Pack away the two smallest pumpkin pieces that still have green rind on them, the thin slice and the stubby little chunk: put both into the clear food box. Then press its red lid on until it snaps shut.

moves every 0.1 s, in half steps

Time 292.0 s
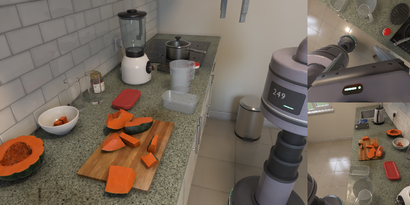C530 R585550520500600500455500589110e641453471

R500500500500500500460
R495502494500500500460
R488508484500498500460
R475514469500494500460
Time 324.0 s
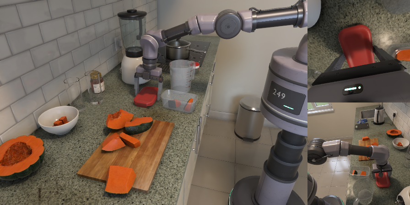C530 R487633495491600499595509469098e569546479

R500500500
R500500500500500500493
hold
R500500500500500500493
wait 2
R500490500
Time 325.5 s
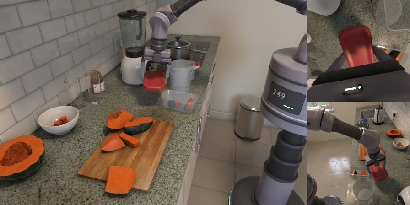C530 R497610489486599501599514505097e574506476

R573492457511430505500
R573496457512430503500
R574498458512430503500
R573500457512430503500
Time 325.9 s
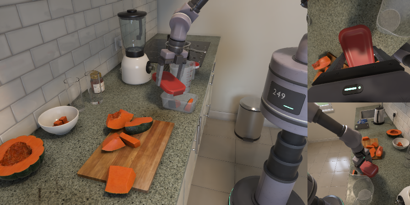C530 R513609480481598502582515556097e582489471

R571502458515430504500
R564506463515436504500
R554510468512448503500
R536510478508464501500
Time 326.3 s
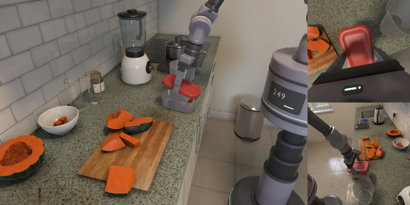C530 R526610472476597502550510586097e589480467

R521508487504478499500
R508504494502490499500
R503502498
hold
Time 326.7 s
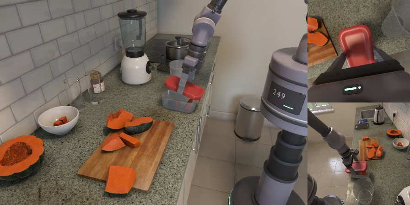C530 R527611471476597502543509590097e589479466

hold
hold
R497514502
R494528505
R491526504
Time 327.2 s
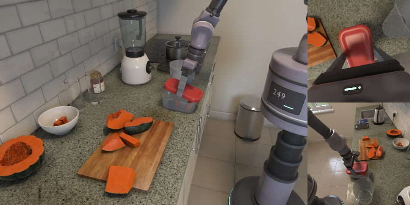C530 R527615472477597502543509590097e587482466

R489516505
R489508505
R486504508
R483502507
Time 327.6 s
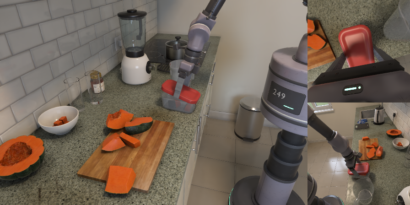C530 R524617473477597502543509590097e585484467

R485504506499500496500
R488510507495500489500
R492514506491500484500
R494516502491498481500
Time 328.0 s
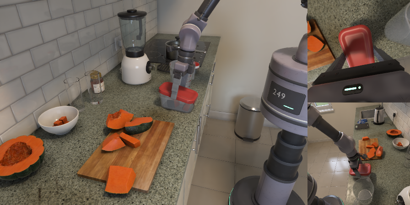C530 R521619474486599497544509589097e582489469

R496516501491500481500
R497514502491500484500
R497512502493500488500
R498512501496500491500
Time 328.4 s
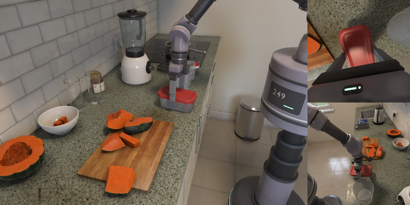C530 R521622475497600492545508589097e578496472

R500510500496500495500
R500506500499500498500
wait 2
R500502500500500500511
hold
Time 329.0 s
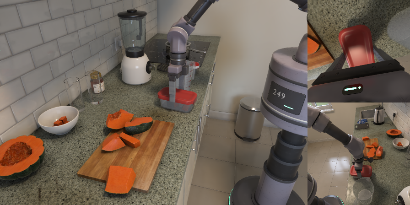C530 R521623474499600491545509589097e577498472

hold
hold
R500500500
R500486500
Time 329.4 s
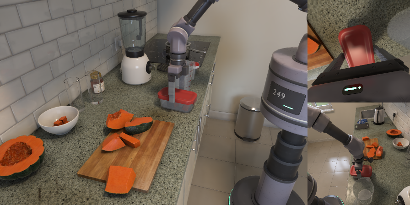C530 R521623474499600491545509589108e577498472

R500472500502500499500
R502468499510500497500
R502472499519500499500
R502484499
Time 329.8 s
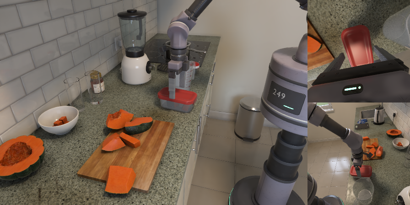C530 R521616474500600499545501589108e579494469

R500496500504500499500
hold
R500500500500500500464
hold
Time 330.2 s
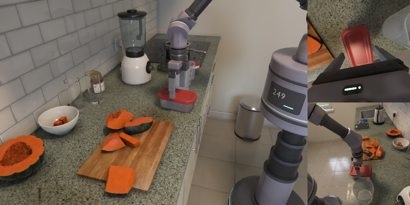C530 R521616474500600500545500589108e579493469

R500500500
hold
hold
hold
R500502500
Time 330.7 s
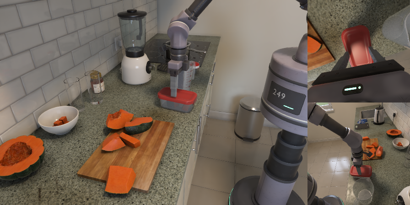C530 R521616474500600500545500589072e579493469

R500508500
R500516500
R500522500
R500522500
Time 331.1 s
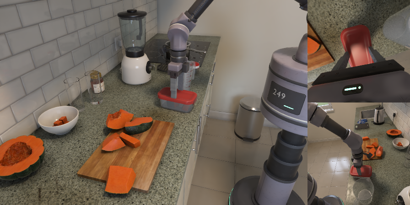C530 R521618474500600500545500589072e578495469

R500528500
R500534500
R500534500
hold
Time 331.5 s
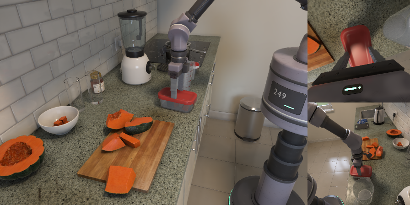C530 R521618474500600500545500589072e578495469

hold
R500522500
R500508500
R500478500
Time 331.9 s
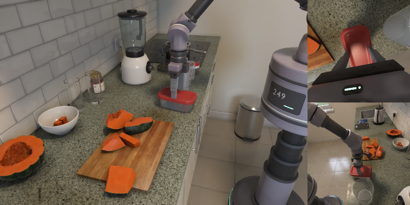C530 R521618474500600500545500589072e578495469

R500442500500500500537
R500410500
R500400500
R498406501
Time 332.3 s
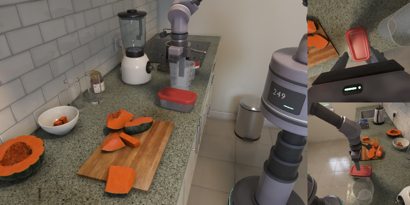C530 R521599474499600500545500589089e584485468

R498420501
R500444500
R500466500
R499484498
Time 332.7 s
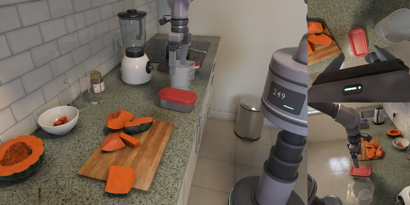C530 R521588474500600500545500589109e589480468

R499494498
R500498500
hold
hold
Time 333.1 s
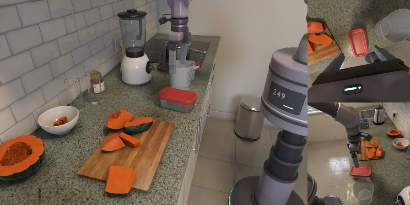C530 R521588474500600500545500589109e589479467

hold
hold
hold
hold
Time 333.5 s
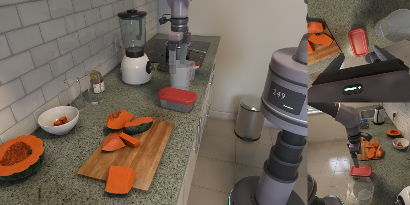C530 R521588474500600500545500589109e589479467

done
